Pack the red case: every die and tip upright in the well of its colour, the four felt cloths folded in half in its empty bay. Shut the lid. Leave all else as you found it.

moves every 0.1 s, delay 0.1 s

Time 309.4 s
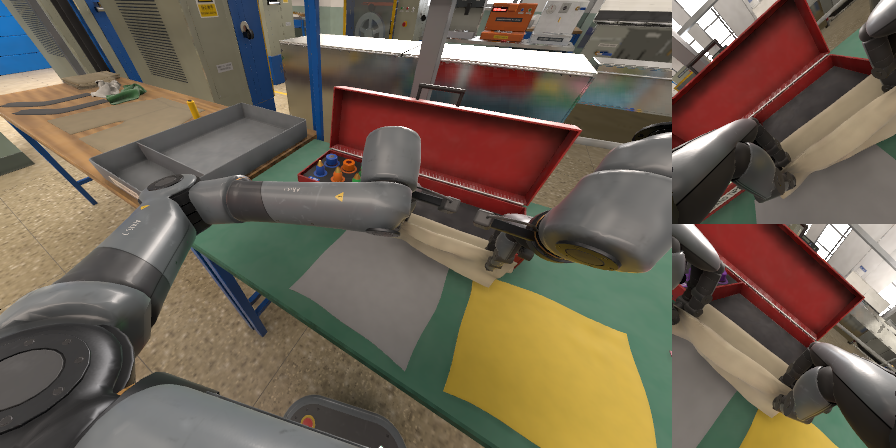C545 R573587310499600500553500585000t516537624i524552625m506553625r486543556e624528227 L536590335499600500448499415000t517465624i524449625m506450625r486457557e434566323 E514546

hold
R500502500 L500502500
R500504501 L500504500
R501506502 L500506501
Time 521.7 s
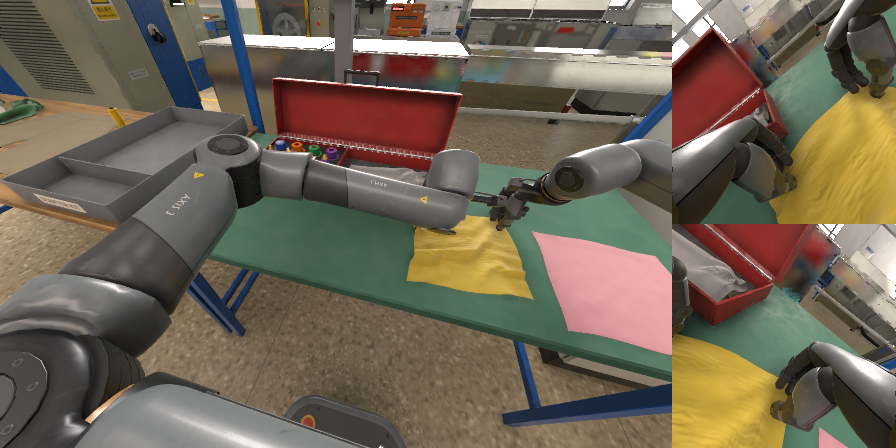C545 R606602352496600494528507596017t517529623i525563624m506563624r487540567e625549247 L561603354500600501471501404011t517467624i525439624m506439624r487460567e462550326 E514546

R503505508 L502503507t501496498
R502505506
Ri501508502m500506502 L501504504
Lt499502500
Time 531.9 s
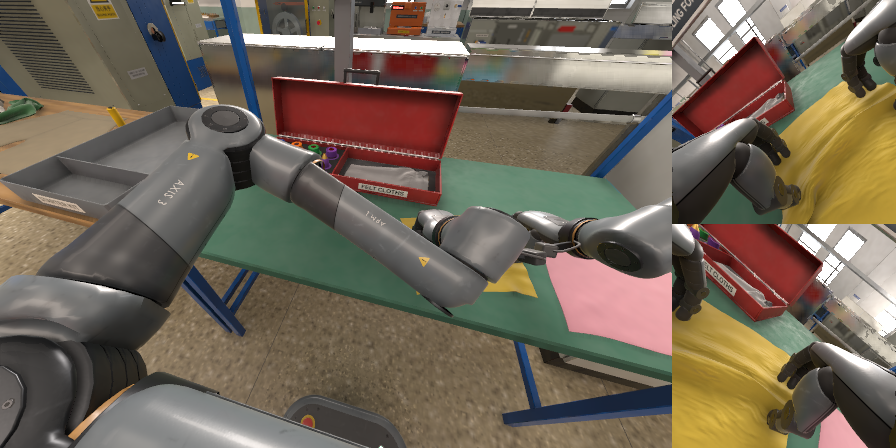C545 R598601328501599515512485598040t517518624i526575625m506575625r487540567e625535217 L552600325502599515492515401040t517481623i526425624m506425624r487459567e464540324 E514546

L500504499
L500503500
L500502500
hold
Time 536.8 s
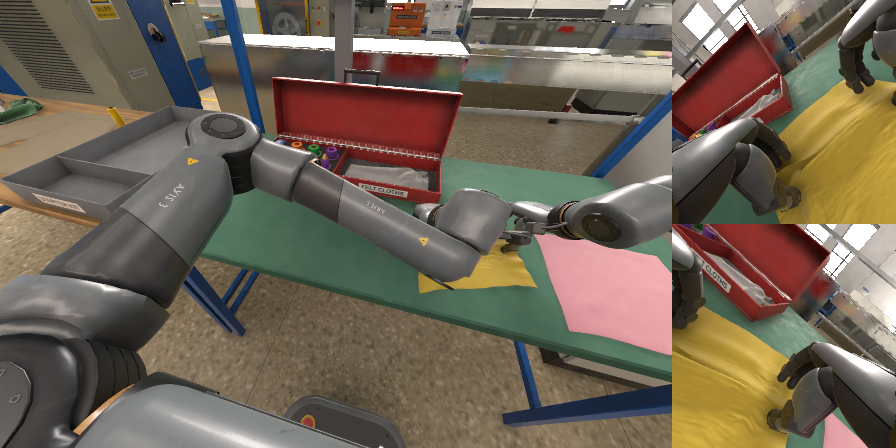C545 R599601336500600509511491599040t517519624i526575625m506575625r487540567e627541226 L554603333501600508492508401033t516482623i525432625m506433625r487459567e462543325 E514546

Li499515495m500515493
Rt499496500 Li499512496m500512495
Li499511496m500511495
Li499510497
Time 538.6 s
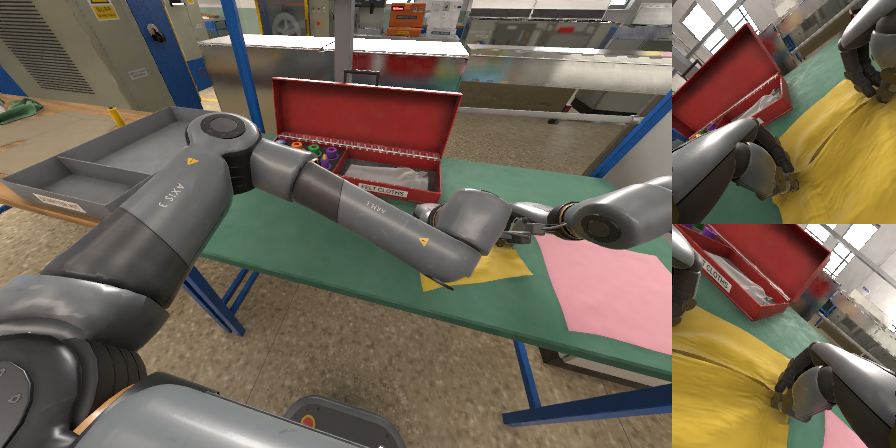C545 R599601336500600509511491599000t520537624i524553621m506549618r487540567e627541226 L554602332501600508492508401000t519469626i524454618m506454615r487459567e462543325 E514546

hold
Lt503487498
Rt497501499i501509503m500509507 Lt498489497i501485506m500489509
Rm500506507 Lm500491509
Rt497501500 Lm500493507
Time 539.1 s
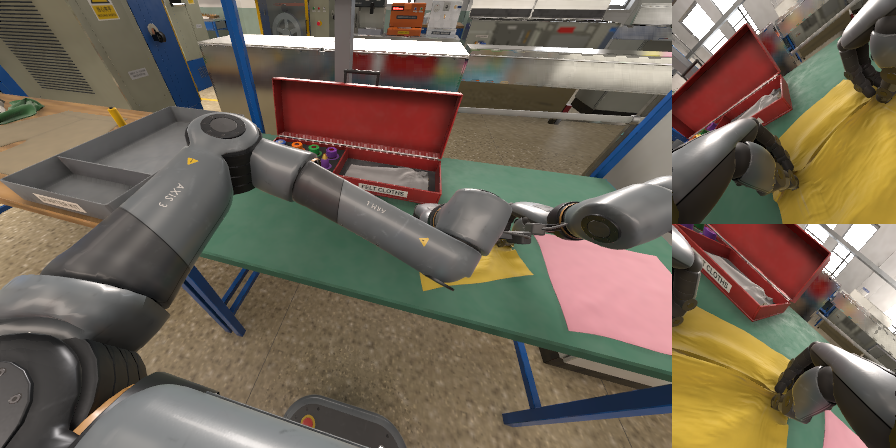C545 R599602336500600509511491599004t518538623i525560624m506555624r487540567e627541226 L554603332501600508492508401003t517463625i525441624m506445624r487459567e462543325 E514546

Rt498499500m500498502 Lm500501502
Rm500496500 Lt500497499m500504500
Rm500495500 Lm500505500
Rt499499500i500501500m500494499 Lm500505500
Rm500496499 Lt500498499i500499500m500501499
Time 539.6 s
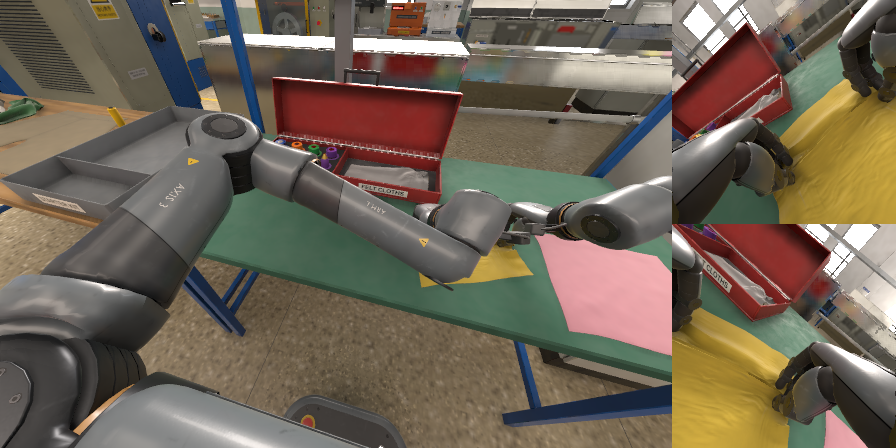C545 R599601336500600509511491599004t518536623i525562624m506551625r487540567e627541226 L554603333501600508492509401002t517462624i525439624m506448625r487459567e462543325 E514546

Rt501514495i499494498m500493496r500500499 Lt501483494i499506498m500507496r500500499
Rt503528488i499486496m500487492r500500497 Lt504470486i499514495m500513492r500500497
Rt505538480i499482493m500483488 Lt506461479i498518493m500518489
Rr500500497 Lr500500497
Ri499487494m500482489r500500497 Lt505466480r500500497
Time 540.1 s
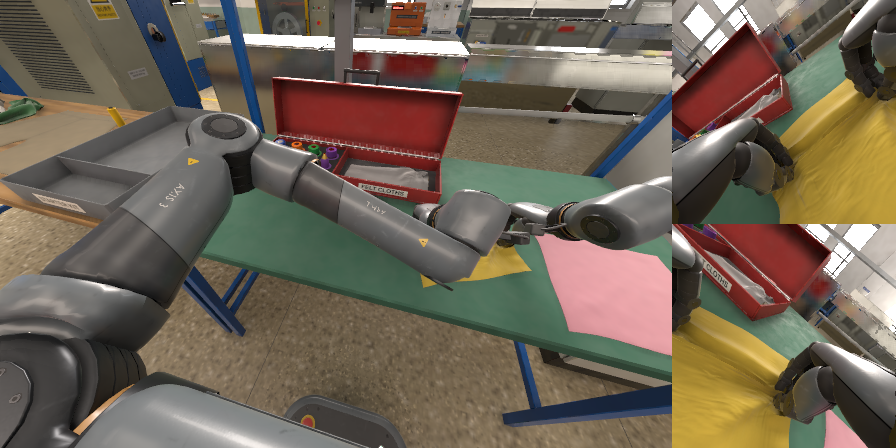C545 R599602335500600509511491599000t518541622i524556623m506551624r487540564e627541226 L553603333501600509493509401000t518455622i525442623m506448624r487459564e462543325 E514546

Rr500500497
Ri499486494r500500497 Lm500518489r500500497
Rt505534481r500500497 Lr500500497
hold
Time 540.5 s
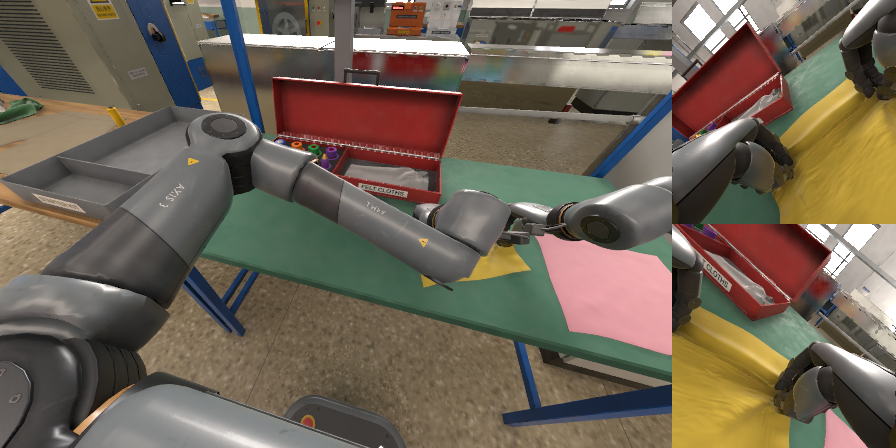C545 R599602335500600509511491599000t518541622i524556623m506551624r487540560e627541226 L553603333501600509493509401000t518455622i525442624m506448624r487459560e462543325 E514546

Rm500481489r500501498 Lr500499497
Rr500501498
hold
R501501500r500501499 L500501500r500499499
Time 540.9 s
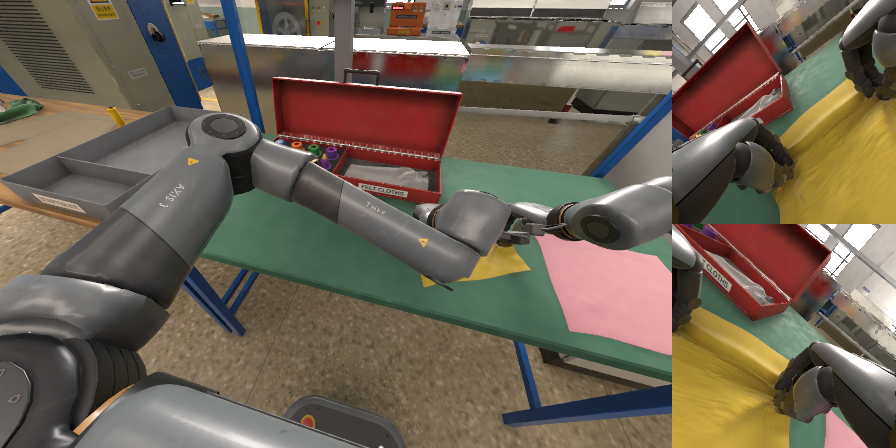C545 R599602335500600509511491599000t518541622i524556623m506551625r487541557e627541226 L553603333501600509493509401000t518455622i525442624m506448624r487458557e462543325 E514546

R501500500 L500500500
R501498500i499485494r500501499 L500498500
R501496500 L501497500r500499500
R500494500 L501495500
R499493500m500480488 L500493499i499517493
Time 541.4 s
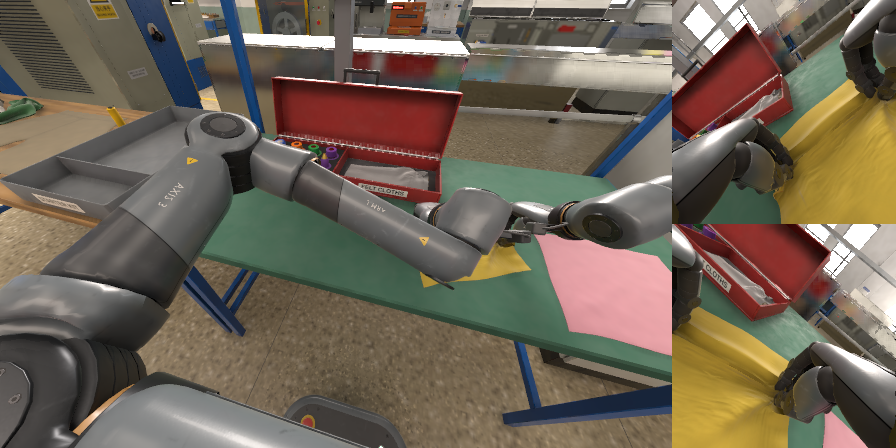C545 R599601335500600508511492599000t518541622i524556623m506551625r486543556e627541225 L554602333501600508493508401000t518455622i525442624m506449624r486457556e462542325 E514546

R499492500 L500492500
R499491500t505535481 L501492500
R499491500 L501491500
R499491500 L501490499
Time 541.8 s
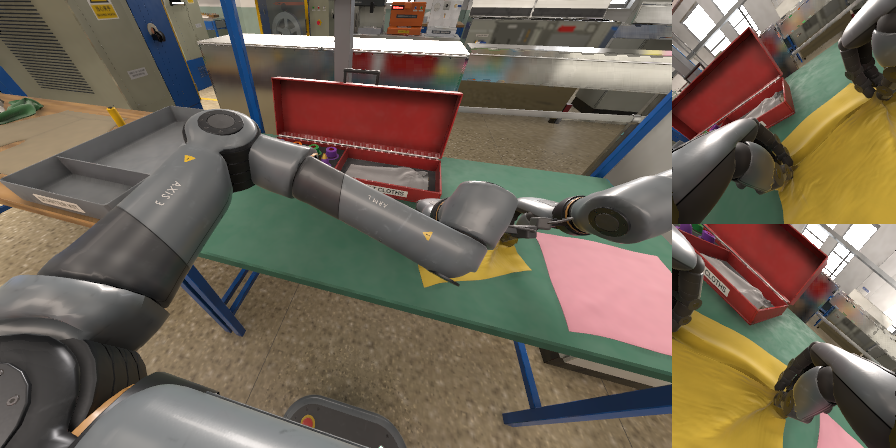C545 R598597335500600509511492599000t518541623i524556623m506551625r486543556e627540225 L554598333501600508492508401000t518455622i525442624m506449624r486457557e462541324 E514546

R499490500t505535480i499485493 L500490500t505466480
R499490500i499484493 L500490500
R500489500 L500489500
R500488500 L500489499
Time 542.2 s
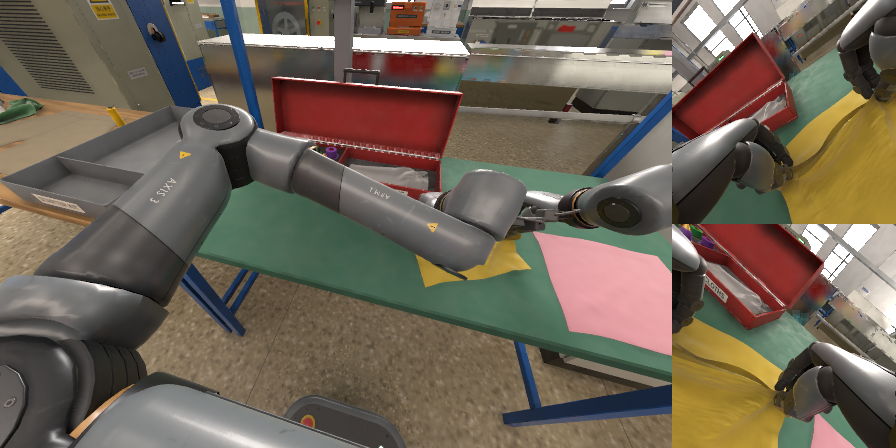C545 R598592335500600509511491599000t517541623i524556623m506551625r486543556e627539224 L554594333501600508493508401000t517455622i524443623m506449624r486457557e462539324 E514546

R500488500 L500488500
R500489500 L500489500
R500493500 L500493500e500493499
hold
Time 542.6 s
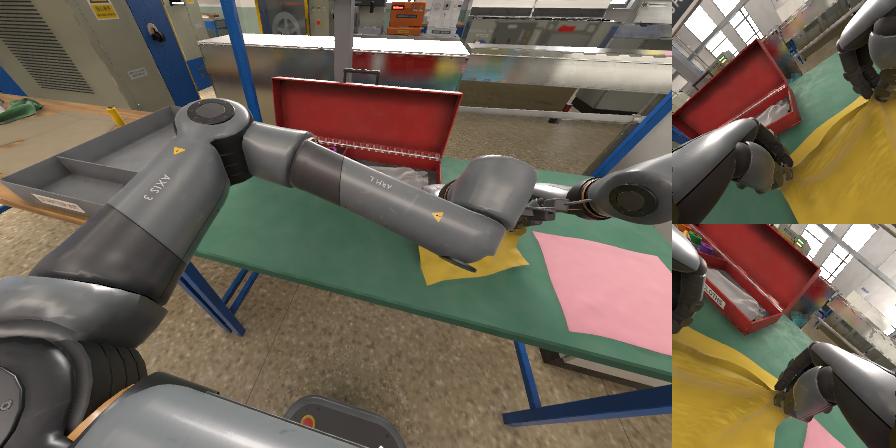C545 R598588335500600509511491599000t517541623i524556623m506551625r486543556e626538224 L554590333501600508493508401000t517455622i524443623m506450624r486457557e462537324 E514546

hold
hold
L500500500
hold
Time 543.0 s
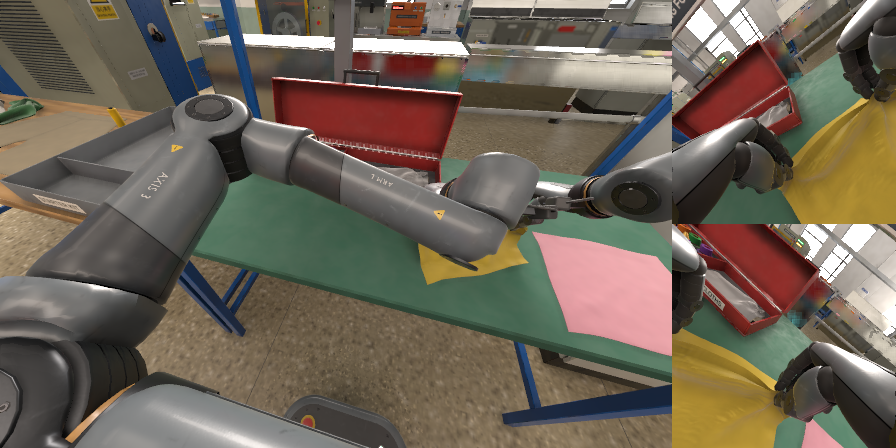C545 R598588335500600509511491599000t517541623i524556623m506551625r486543556e626538224 L554590332501600508493508401000t517455623i524443623m506450624r486457557e462537324 E514546

hold
hold
hold
hold
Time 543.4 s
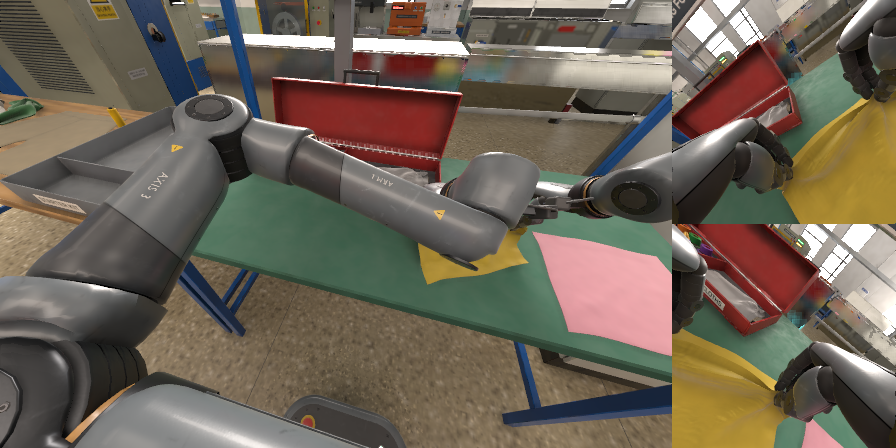C545 R598588335500600509511491599000t517541623i524556623m506551625r486543556e626538224 L554590333501600508493509401000t517455622i524443623m506450624r486457557e462537324 E514546

hold
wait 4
R500498500501500500500 L500498500
R500495499502500500500 L500495499501500500500
R500492499 L499491499502500500500
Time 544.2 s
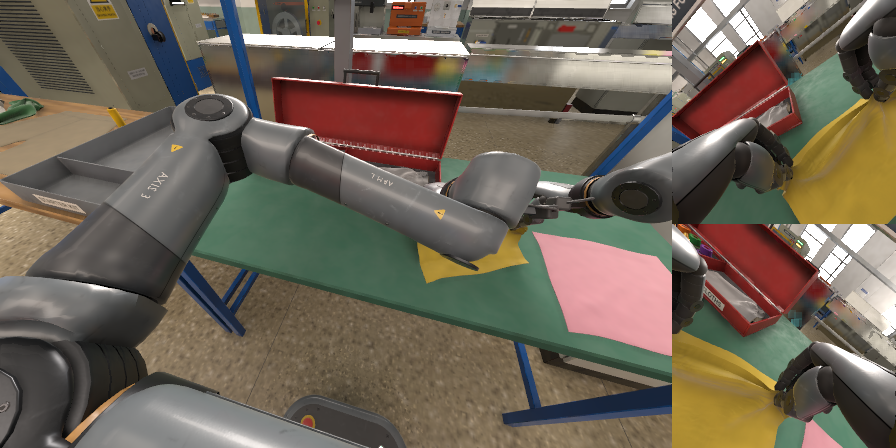C545 R598588335500600510511490599000t517541623i524556623m506551625r486543556e626537223 L554589332501600509493509401000t517455622i524442623m506450623r486457557e462536324 E514546

R499489500 L499488500
R499485501 L499485501
R498482501 L498483501
R497480501 L496480501
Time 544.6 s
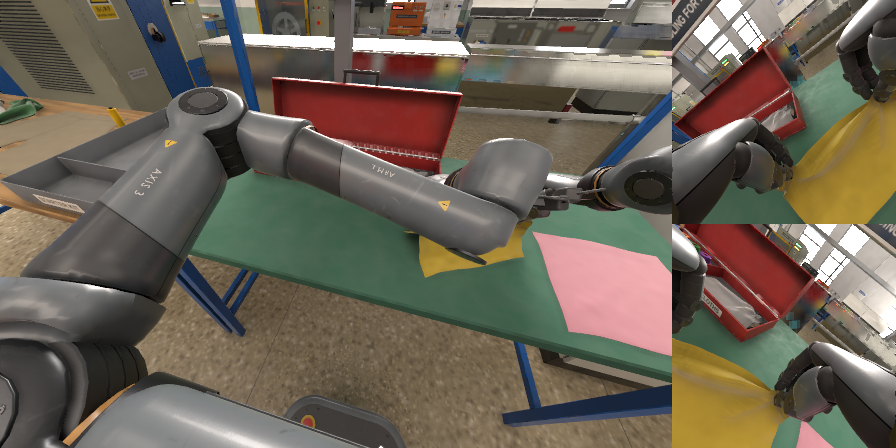C545 R598582335500599510511490599000t517541623i524556623m506551625r486543556e626536223 L554583333501599510493510401000t517455622i524442623m506450623r486457557e461534323 E514546

R494478501 L494478502499501500500
R491478502499500500500 L491479504
R488480502498501500500 L488480506499501500500
R486482503498502500500 L485482508498502500500e481492499
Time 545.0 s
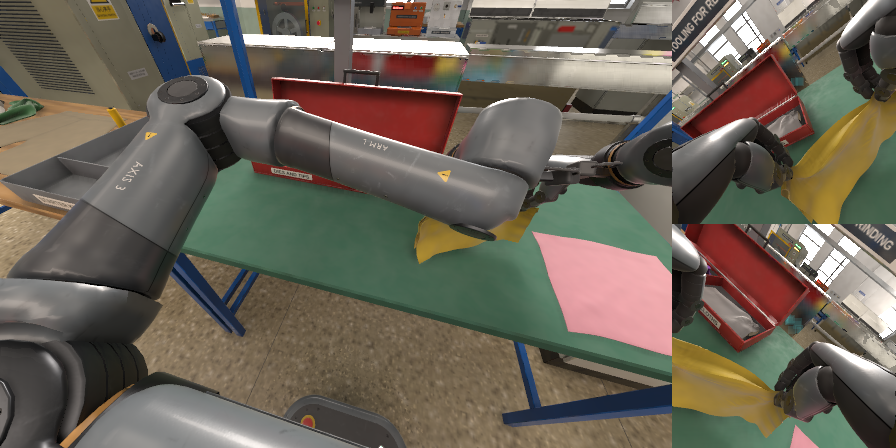C545 R594573336500600509512491599000t517541623i524556623m506551625r486543556e626536226 L550574334501600509491509401000t517455622i524442623m506450623r486457557e456531323 E514546

R484483503498503500500 L482483509497503500500e478491498
R481485503497503500500 L480485510497504501500e476496499
R479487503497503500500 L479487512497504501500e476499499
R478490503496503500500 L479490513497504500500e475500498
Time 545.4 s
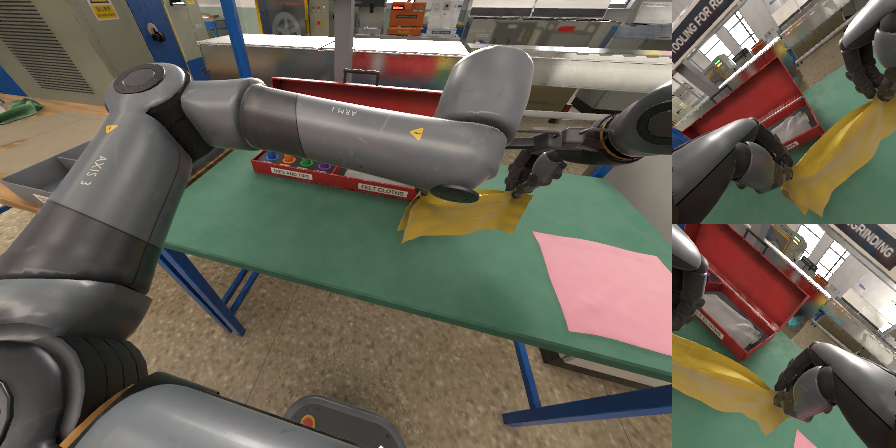C545 R587566337500600505516495599000t517541623i524556623m506551625r486543556e626537234 L542567339501600505486505401000t517455622i524442623m506450624r486457557e447529323 E514546

R478492503496503500500 L478491513496504500500
R478493502496503500500 L478492513496504501500
R477494502496503501500 L478495514496504501500
R477496503496504501500 L479496513496504501500
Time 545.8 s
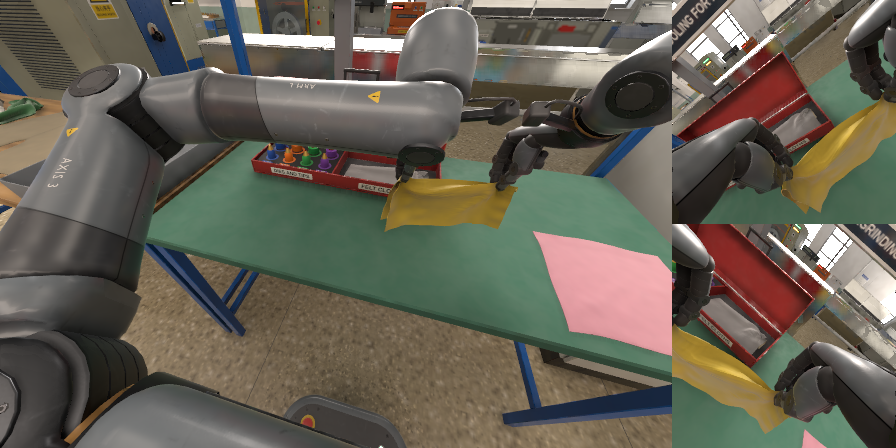C545 R577563338499600499521501598000t517541623i524556623m506551625r486543556e624537245 L533564344500600499480499402000t517455623i524442623m506450624r486457557e436529322 E514546

R477498503496504501500 L478497513496504501500m500517490
R476499503497503501500 L478498513497504501500
R476499503497502501500 L478499512497504501500
R477499503497502500500 L479499511498503501500
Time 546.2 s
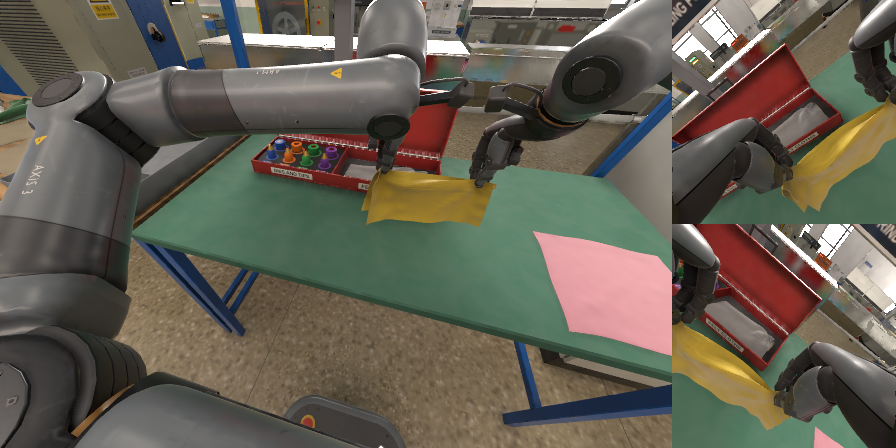C545 R566562339497600494526507596000t517541623i524556623m506551625r486543556e620537255 L522563350498600493474493404000t517455623i524442623m506450624r486457557e427531320 E514546

R477499504498502500500 L479499510498502500500e480498492
R477500505499502500500 L478500509498502500500e480500492
R477500505499501501500 L477500508e482501492
R479499505 L479500507
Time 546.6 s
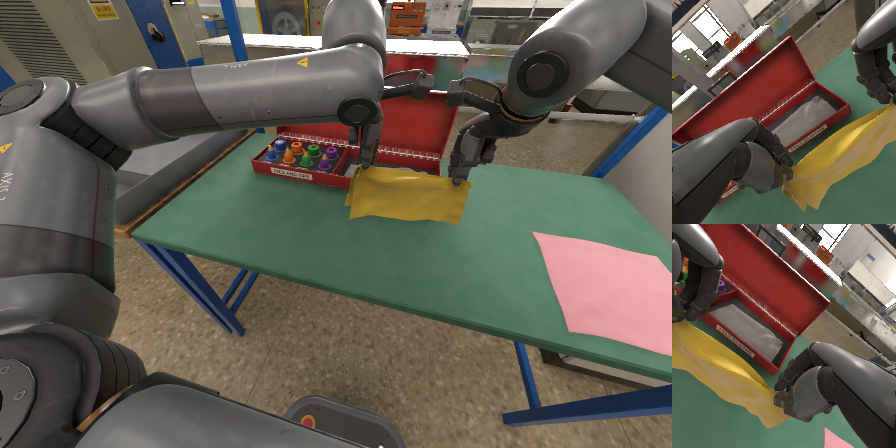C545 R557562341496600492528509596000t517541623i524556623m506551625r486543556e616536263 L514564354498600491472491404000t517455623i524442623m506450624r486457557e419531316 E514546

R482500505 L482499506
R485500504 L486499504
R488500503 L488500503
R492499502 L491501502500501501500
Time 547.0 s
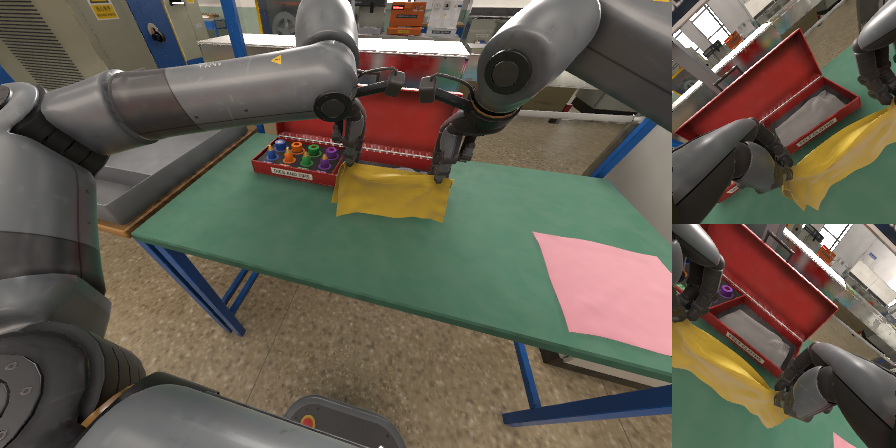C545 R550562343496600491528509596000t517541623i524556623m506551625r486543556e612536269 L508563356498600491472491404000t517455623i524442623m506450624r486457557e414532314 E514546

R495499502 L494500502
hold
R499500500
hold
